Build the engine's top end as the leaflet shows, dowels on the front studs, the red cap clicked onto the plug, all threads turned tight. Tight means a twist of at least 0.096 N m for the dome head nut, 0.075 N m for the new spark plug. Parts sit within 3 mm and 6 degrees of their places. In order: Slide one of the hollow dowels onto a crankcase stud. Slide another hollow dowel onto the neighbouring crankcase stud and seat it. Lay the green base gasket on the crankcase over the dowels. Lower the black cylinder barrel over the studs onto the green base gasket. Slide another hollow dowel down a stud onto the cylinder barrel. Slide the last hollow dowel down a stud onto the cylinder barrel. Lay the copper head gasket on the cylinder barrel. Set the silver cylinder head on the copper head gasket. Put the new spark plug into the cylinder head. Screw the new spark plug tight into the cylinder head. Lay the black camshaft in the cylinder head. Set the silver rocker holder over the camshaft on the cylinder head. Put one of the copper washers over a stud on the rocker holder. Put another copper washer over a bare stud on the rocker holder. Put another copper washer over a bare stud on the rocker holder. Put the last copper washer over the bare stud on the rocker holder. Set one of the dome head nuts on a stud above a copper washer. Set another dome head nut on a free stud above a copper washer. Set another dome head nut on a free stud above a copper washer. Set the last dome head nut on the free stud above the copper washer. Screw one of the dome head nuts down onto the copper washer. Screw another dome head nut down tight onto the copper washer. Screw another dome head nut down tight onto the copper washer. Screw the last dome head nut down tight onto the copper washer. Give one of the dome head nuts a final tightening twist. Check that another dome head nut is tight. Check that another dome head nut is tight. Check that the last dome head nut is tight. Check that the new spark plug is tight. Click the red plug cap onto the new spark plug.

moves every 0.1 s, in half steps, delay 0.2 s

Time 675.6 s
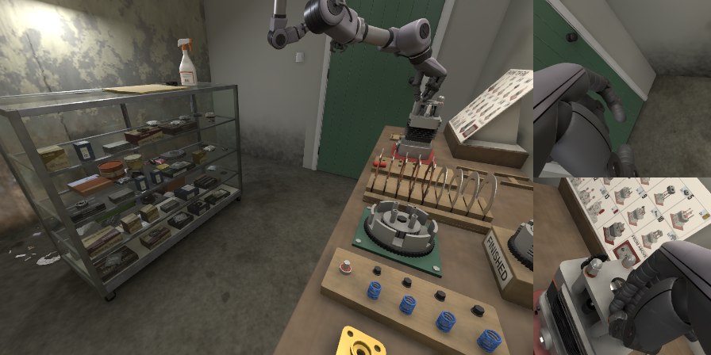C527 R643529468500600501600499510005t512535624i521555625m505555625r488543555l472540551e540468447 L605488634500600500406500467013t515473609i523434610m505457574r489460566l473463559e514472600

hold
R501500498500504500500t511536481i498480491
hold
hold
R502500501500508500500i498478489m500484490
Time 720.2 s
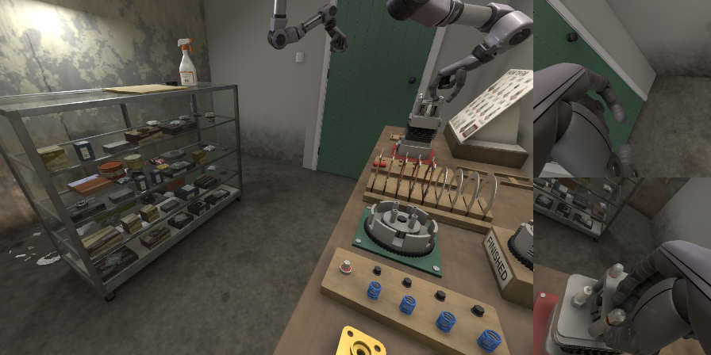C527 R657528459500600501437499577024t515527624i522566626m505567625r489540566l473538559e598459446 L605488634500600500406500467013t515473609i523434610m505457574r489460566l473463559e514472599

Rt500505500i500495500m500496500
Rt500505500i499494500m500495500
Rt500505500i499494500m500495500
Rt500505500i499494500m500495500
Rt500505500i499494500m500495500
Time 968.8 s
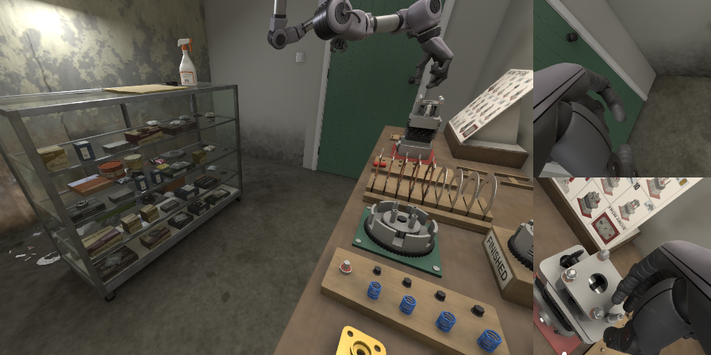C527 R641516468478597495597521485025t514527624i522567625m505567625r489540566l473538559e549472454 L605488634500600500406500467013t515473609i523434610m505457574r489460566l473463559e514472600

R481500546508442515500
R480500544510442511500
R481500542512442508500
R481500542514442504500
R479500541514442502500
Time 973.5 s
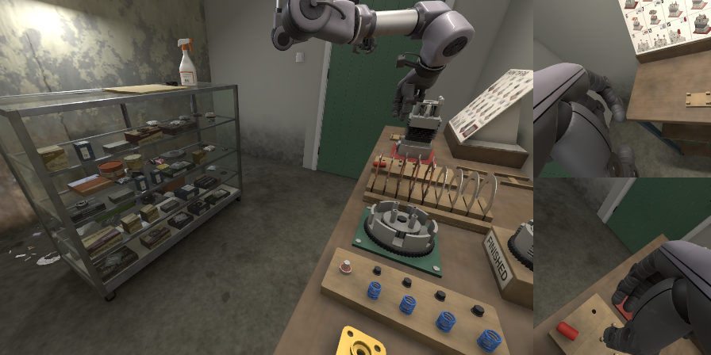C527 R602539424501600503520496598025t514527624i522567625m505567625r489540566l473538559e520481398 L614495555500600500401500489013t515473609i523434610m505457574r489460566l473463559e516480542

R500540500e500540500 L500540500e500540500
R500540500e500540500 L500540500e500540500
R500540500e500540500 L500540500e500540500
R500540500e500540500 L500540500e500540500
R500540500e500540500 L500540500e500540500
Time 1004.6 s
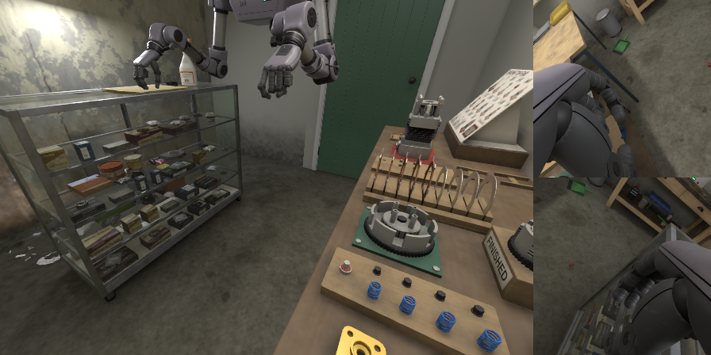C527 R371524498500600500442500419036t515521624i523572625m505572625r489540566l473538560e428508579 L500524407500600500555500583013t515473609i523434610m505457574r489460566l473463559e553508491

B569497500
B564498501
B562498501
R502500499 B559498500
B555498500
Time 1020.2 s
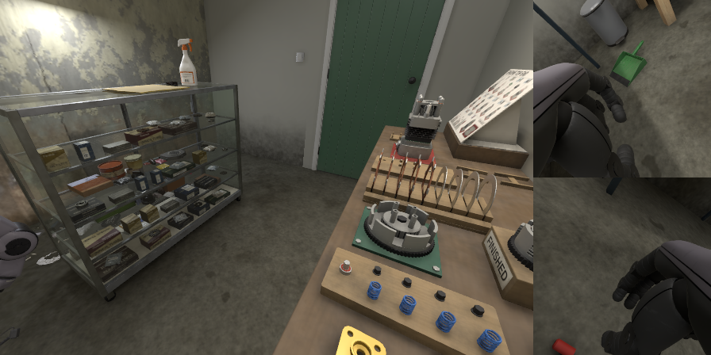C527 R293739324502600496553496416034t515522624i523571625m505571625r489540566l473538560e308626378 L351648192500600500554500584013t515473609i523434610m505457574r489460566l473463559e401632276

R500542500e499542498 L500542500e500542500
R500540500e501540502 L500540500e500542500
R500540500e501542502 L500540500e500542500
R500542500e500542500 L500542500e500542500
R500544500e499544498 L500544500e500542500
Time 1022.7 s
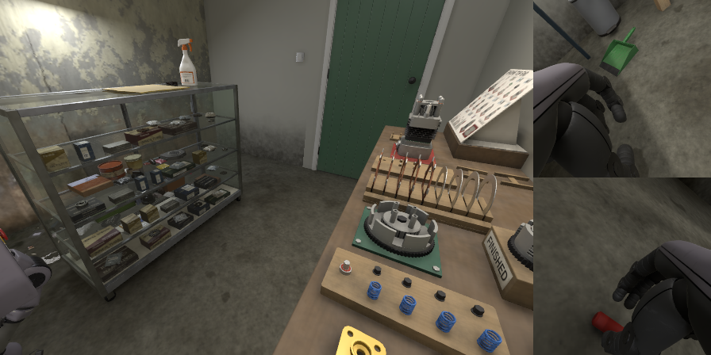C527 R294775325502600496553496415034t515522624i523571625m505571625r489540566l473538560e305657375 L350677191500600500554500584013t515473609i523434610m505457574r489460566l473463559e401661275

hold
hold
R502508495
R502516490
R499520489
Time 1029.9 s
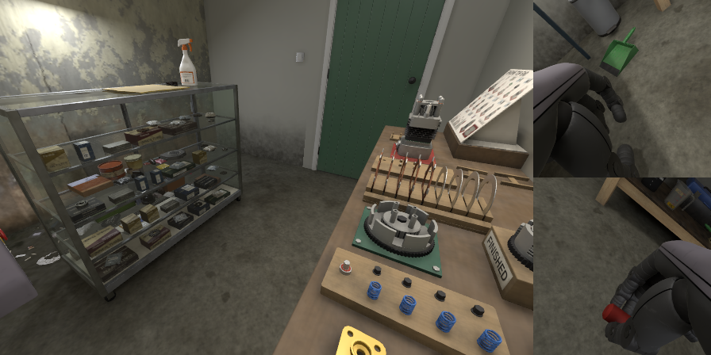C527 R218677276500600500446500416014t515532624i522561625m505560625r488543555l472540551e272661358 L350677191500600500554500584013t515473609i523434610m505457574r489460566l473463559e401661275

R499500498
R498500496 L499500498
hold
hold
hold
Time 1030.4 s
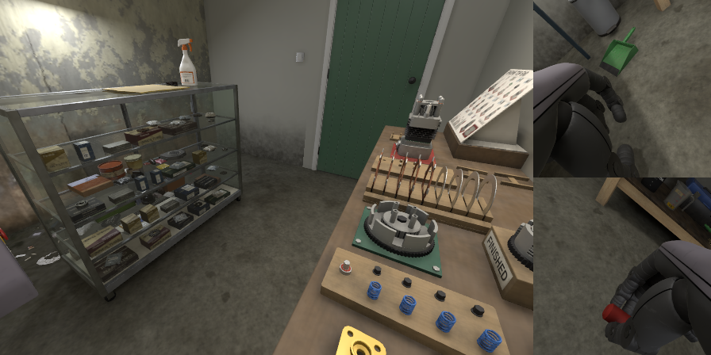C527 R218677276500600500446500416014t515532624i522561625m505560625r488543555l472540551e273661358 L350677191500600500554500584013t515473609i523434610m505457574r489460566l473463559e401661275

R500498500
R500494500e500494500 L500494500e500494500
R499488498e500486500 L500486500e500486500
R500480500e500478500 L500480500e500480500
R500474500e500474500 L500476500e500474500
R500470500e500468500 L500470500e500468500
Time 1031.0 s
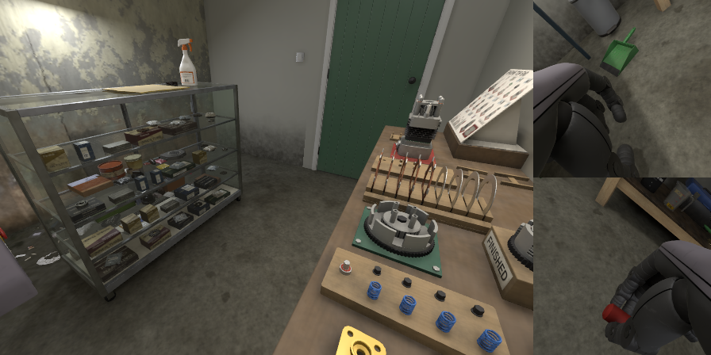C527 R218676276500600500446500416014t515532624i522561625m505560625r488543555l472540551e273660358 L351676192500600500554500584013t515473609i523434610m505457574r489460566l473463559e402660275

R500464500e500462500 L500462500e500462500
R500456500e498458501 L500456500e500460500
R500450500e496458500 L500452500e501458497
R500452500e496458497 L500452500e500460496
R500456500e497460499 L500456500e499460498
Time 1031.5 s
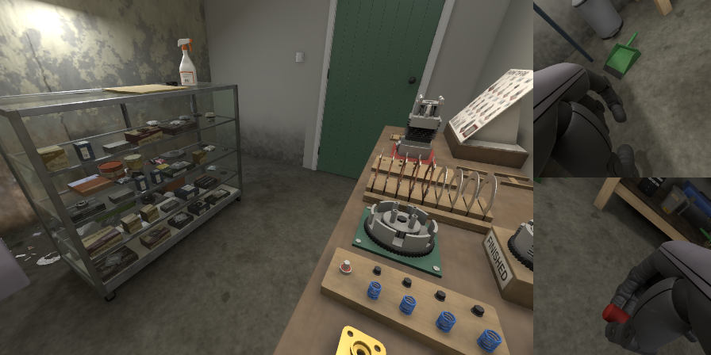C527 R218666276500600500446500416014t515532624i522561625m505560625r488543555l472540551e272651358 L351666192500600500554500584013t515473609i523434610m505457574r489460566l473463559e402651275

R500456500e497458499 L500456500e499460498
R500460500e500460500 L500460500e500460500
R500460500e500460500 L500460500e500460500
R500462500e500460500 L500462500e499460503
R500462500e500460500 L500462500e500460500
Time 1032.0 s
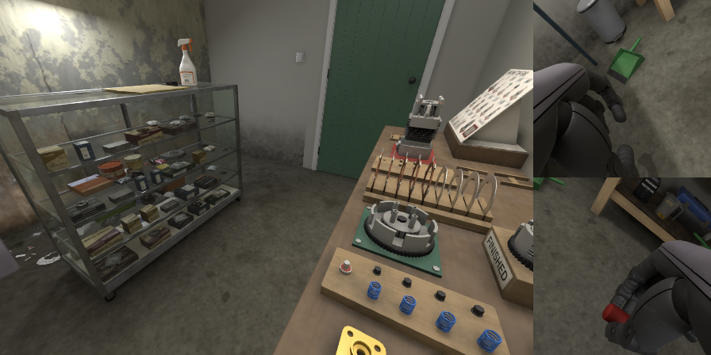C527 R218653276500600500446500416014t515532624i522561625m505560625r488543555l472540551e272638357 L351653191500600500554500584013t515473609i523434610m505457574r489460566l473463559e402638274

R500462500e500460500 L500464500e501460502
R500458500e500458500 L500460500e500458500
R500460500e500458500 L500460500e498458501
R500458500e500460500 L500458500e500460500
R500460500e500460500 L500458500e500460500
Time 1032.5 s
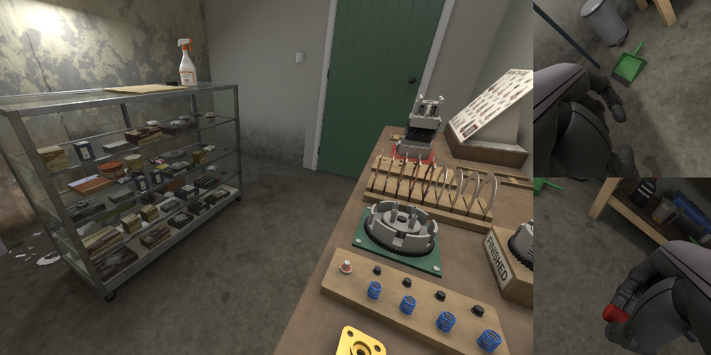C527 R218643276500600500446500416014t515532624i522561625m505560625r488543555l472540551e272629357 L351643191500600500554500584013t515473609i523434610m505457574r489460566l473463559e402629274

R500460500e500458500 L500458500e500458500
R500460500e500458500 L500460500e499458503
R500458500e500458500 L500458500e500460500
R500456500e500458500 L500458500e500458500
R500458500e500458500 L500460500e500458500
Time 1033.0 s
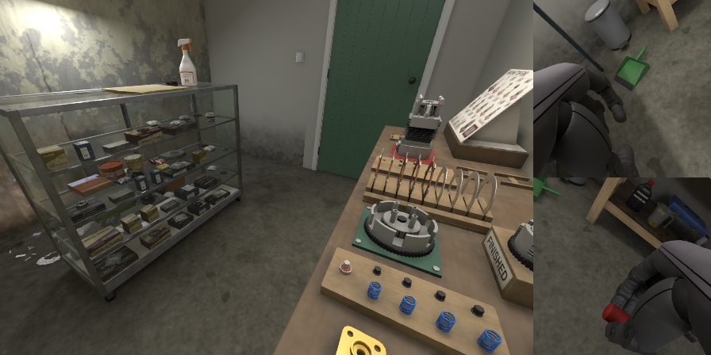C527 R218632276500600500446500416014t515532624i522561625m505560625r488543555l472540551e272618357 L351632191500600500554500584013t515473609i523434610m505457574r489460566l473463559e402618274

R500460500e500458500 L500460500e499458503
R500458500e500458500 L500456500e500458500
R500458500e500458500 L500458500e500458500
R500460500e500458500 L500460500e500458500
R500458500e500458500 L500458500e500458500
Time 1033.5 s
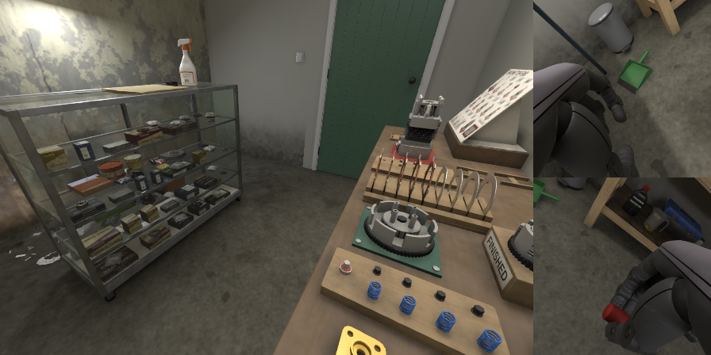C527 R218619276500600500446500416014t515532624i522561625m505560625r488543555l472540551e272604357 L351619191500600500554500584013t515473609i523434610m505457574r489460566l473463559e402604274

R500456500e499458498 L500456500e500458500
R500458500e500458500 L500458500e500458500
R500460500e500458500 L500460500e500458500
R500458500e500458500 L500458500e500458500
R500458500e500460500 L500460500e500460500
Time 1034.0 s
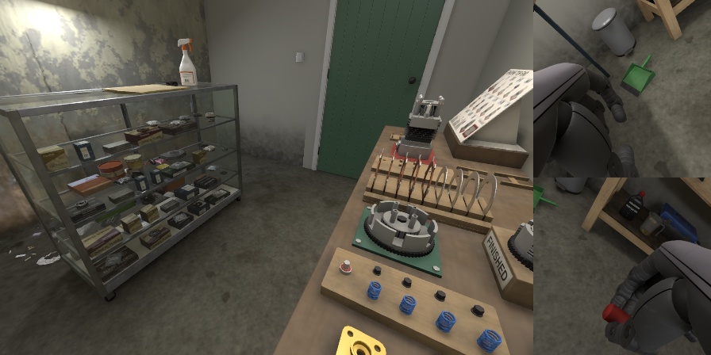C527 R218609276500600500446500416014t515532624i522561625m505560625r488543555l472540551e272595357 L351609191500600500554500584013t515473609i523434610m505457574r489460566l473463559e402595274

R500458500e500458500 L500458500e500458500
R500460500e500458500 L500460500e500458500
R500460500e500460500 L500460500e500460500
R500462500e500462500 L500462500e498462501
R500462500e500460500 L500460500e500460500
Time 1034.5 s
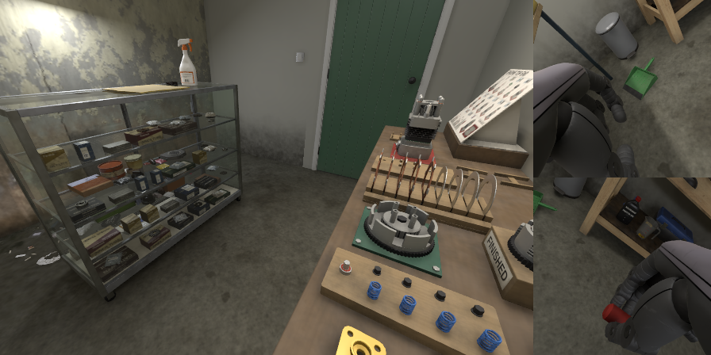C527 R218598276500600500446500416014t515532624i522561625m505560625r488543555l472540551e272583357 L351598191500600500554500584013t515473609i523434610m505457574r489460566l473463559e402583274

R500460500e500460500 L500460500e500460500
R500460500e500460500 L500460500e500460500
R500460500e500460500 L500462500e500460500
R500462500e500460500 L500462500e499460503
R500466500e503460501 L500466500e499460503
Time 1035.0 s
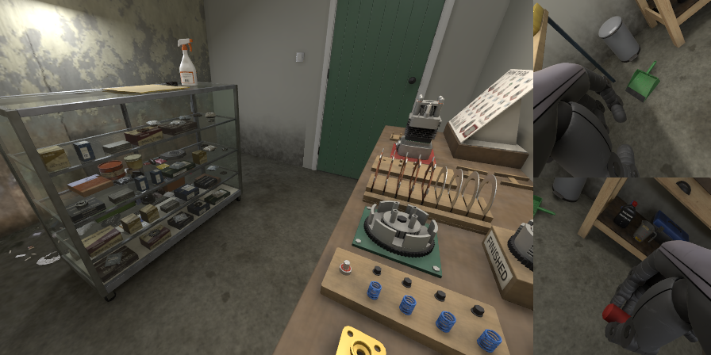C527 R218586276500600500446500416014t515532624i522561625m505560625r488543555l472540551e272570357 L351586191500600500554500584013t515473609i523434610m505457574r489460566l473463559e402570274

R500472500e505460502 L500470500e499460507
R500478500e504470503 L500478500e500470504
R500484500t501516495e500482500 L500484500e501482502
R500490500e500492500 L500490500e500492500
hold
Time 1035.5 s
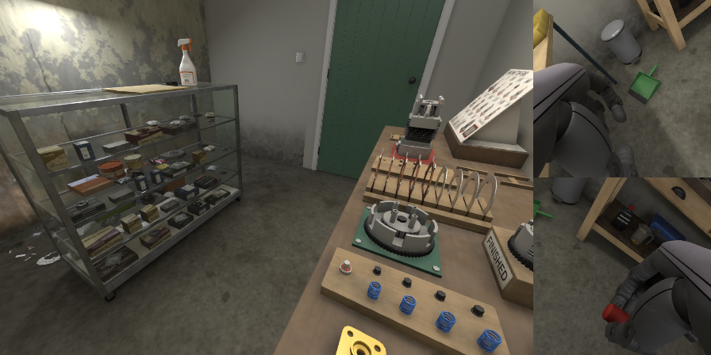C527 R218578276500600500446500416014t515532624i522561625m505560625r488543555l472540551e273562358 L351578191500600500554500584013t515473609i523434610m505457574r489460566l473463559e402562275

hold
hold
R500496500 L500496500
R500490500e500492500 L500490500e500492500
R500482500e500482500 L500482500e500482500
R500472500e500470500 L500472500e500470500
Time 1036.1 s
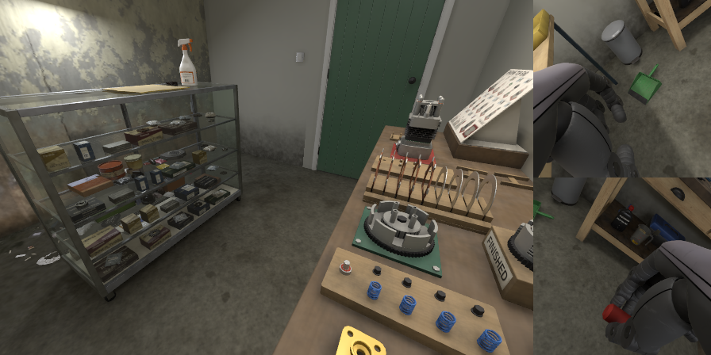C527 R218577276500600500446500416014t514532624i522560625m505560625r488543555l472540551e272561358 L351577192500600500554500584013t515473609i523434610m505457574r489460566l473463559e402561275

R500462500e500462500 L500462500e500462500
R500452500e497458499 L500452500e501458497
R500448500e495458498 L500448500e500458496
R500450500e496458497 L500450500e500458496
R500454500e499458498 L500456500e499458498
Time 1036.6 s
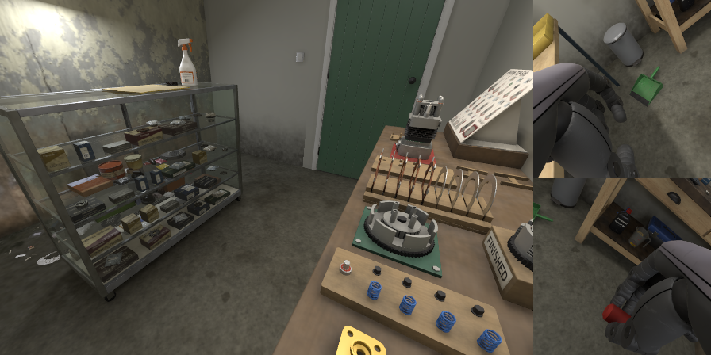C527 R218567276500600500446500416014t514532624i522560625m505560625r488543555l472540551e272551357 L351567192500600500554500584013t515473609i523434610m505457574r489460566l473463559e402551275

R500460500e500460500 L500460500e500460500
R500462500e500460500 L500462500e500460500
R500460500e500458500 L500460500e500458500
R500458500e500458500 L500458500e500458500
R500456500e500458500 L500456500e500458500
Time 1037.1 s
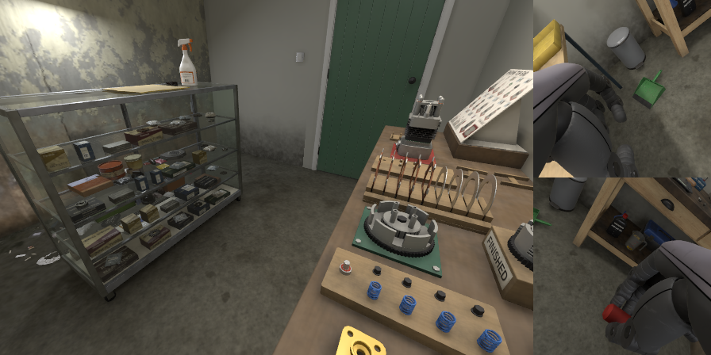C527 R218555276500600500446500416014t514532624i522560625m505560625r488543555l472540551e272540357 L351555191500600500554500584013t515473609i523434610m505457574r489460566l473463559e402540274

R500460500e500458500 L500460500e500458500
R500460500e500460500 L500460500e500460500
R500460500e500460500 L500460500e500460500
R500458500e500458500 L500458500e500458500
R500460500e500458500 L500460500e498458501
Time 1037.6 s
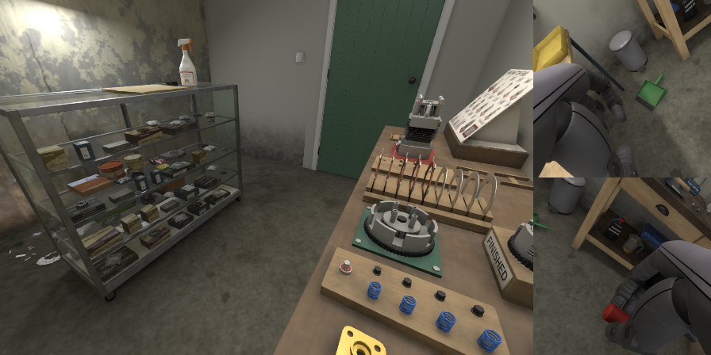C527 R218545276500600500446500416014t514532624i522560625m505560625r488543555l472540551e272531357 L351545192500600500554500584013t515473609i523434610m505457574r489460566l473463559e402531274

R500458500e500458500 L500458500e498458501
R500458500e500458500 L500460500e500458500
R500460500e500460500 L500460500e500460500
R500460500e500460500 L500460500e500460500
R500462500e502460499 L500462500e499460503
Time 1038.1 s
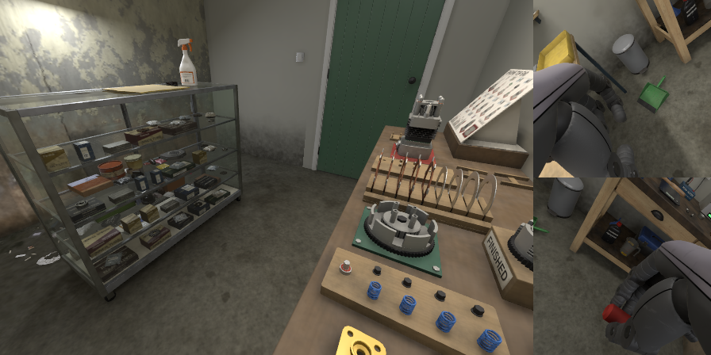C527 R218534276500600500446500416014t514532624i522560625m505560625r488543555l472540551e272519357 L351533191500600500554500584013t515473609i523434610m505457574r489460566l473463559e402519274

R500468500e505460502 L500470500e500460504
R500480500e505468502 L500480500e501468506
R500490500 L500488500
hold
hold
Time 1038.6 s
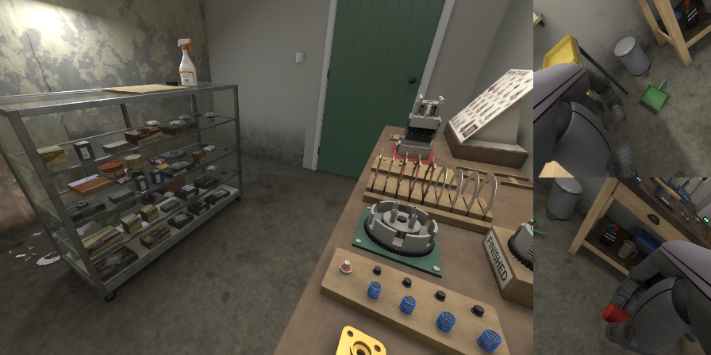C527 R218525276500600500446500416014t514532624i522560625m505560625r488543555l472540551e272509358 L351525191500600500554500584013t515473609i523434610m505457574r489460566l473463559e402509275

hold
hold
Rt503516496
B499501501
B497504503
B495507506
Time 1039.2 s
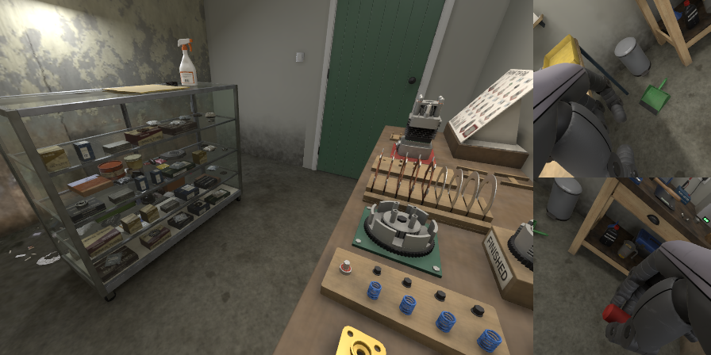C527 R218524276500600500446500416014t514532624i522560625m505560625r488543555l472540551e272509358 L351524191500600500554500584013t515473609i523434610m505457574r489460566l473463559e401509275

B493511509
B490514513
B488517516
R503500501 B486520518
B484524520
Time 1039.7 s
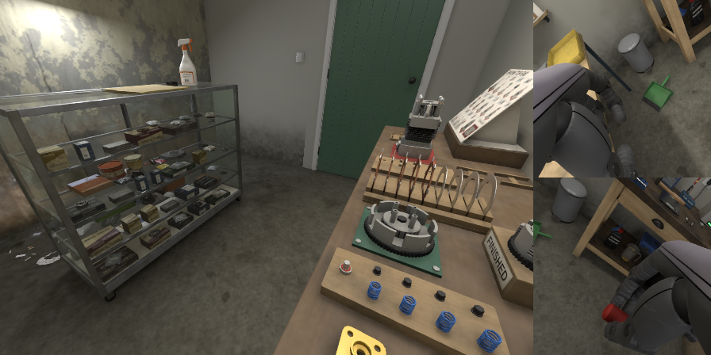C527 R224524273500600500448500414014t515531625i522560625m505560625r488543555l472540551e277509356 L359524192500600500551500586013t515473609i523434610m505457574r489460566l473463559e408509277

B481527523
B479529526
B477532529
B475536532
Rt501516494 B473538534
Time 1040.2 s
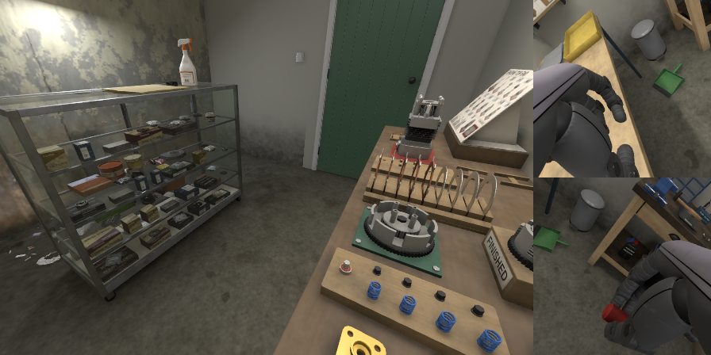C527 R245524265500600500456500410014t515531625i522560625m505560625r488543555l472540551e291509351 L387524195500600500544500590013t515473609i523434610m505457574r489460566l473463559e428509284

B471540535
B469543538
L502500501 B468545540
B466547542
B464549544
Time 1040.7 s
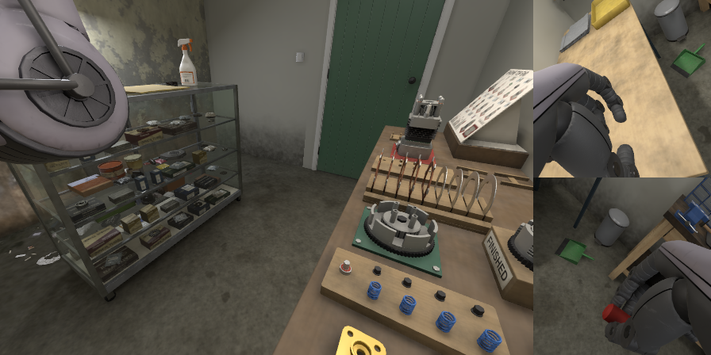C527 R280524255500600500468500405014t515531624i522560625m505560625r488543555l472540551e314509347 L429524204500600500532500595013t515473609i523434610m505457574r489460566l473463559e459508297

B462551546
B460554549
B460555549
B460555549
B458556551
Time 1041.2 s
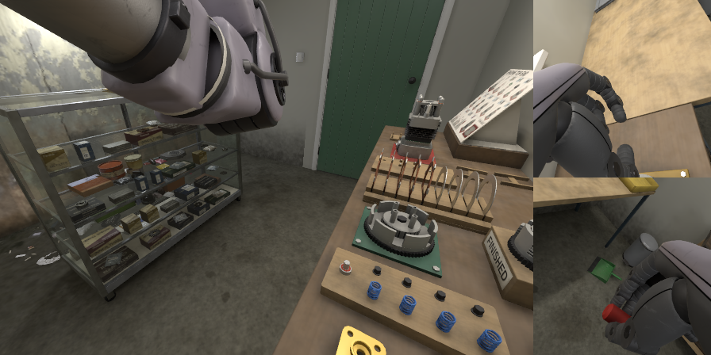C527 R332524248500600500486500401014t515531624i522560625m505560625r488543555l472540551e351509345 L488524227500600500514500599013t515473609i523434610m505457574r489460566l473463559e503508327

B457557552
B456559553
B456560554
B455561555
B455561555
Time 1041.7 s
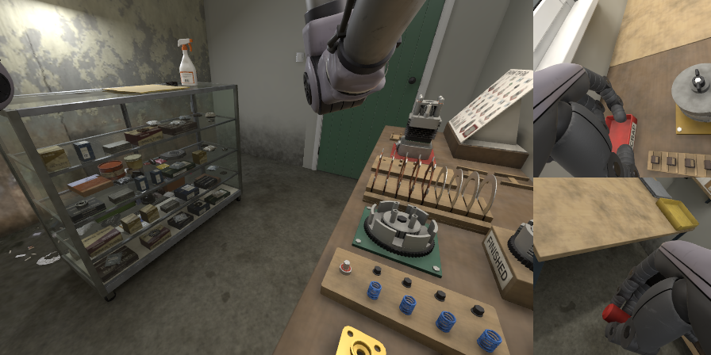C527 R380524251500600500504500400014t515531624i522560625m505560625r488543555l472540551e378509349 L537524258500600500496500600013t515473609i523434610m505457574r489460566l473463559e531508356

B455561555
B454561556
B455560554
B455561555
B456560554
